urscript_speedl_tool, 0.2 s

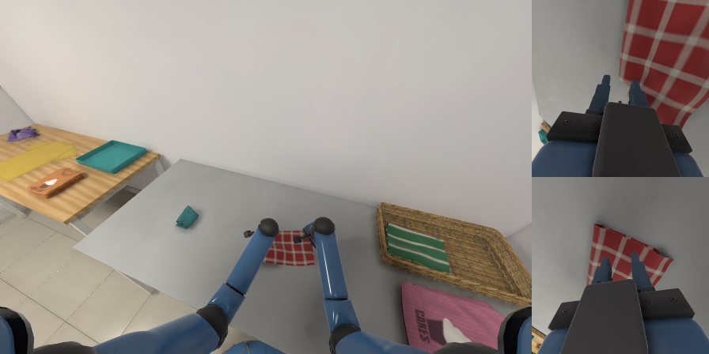R 207 783 425, -2 95 30, 49 27 -83, 34. L 9 773 461, 0 88 47, 1 47 -88, 34. Base. Head 0 42. Camera 1656, 0 67 74, 100 0 0

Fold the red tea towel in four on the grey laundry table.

speedl(in_tool([-0.029, 0.042, 0.000, -0.16, -0.10, -0.61]), a=5) # right
rq_move(162) # right
speedl(in_tool([0.000, 0.000, 0.000, 0.00, 0.00, 0.00]), a=5) # left
rq_move(162) # left
set_base([0.000, 0.000, 0.00])
set_head([0.00, 0.00])
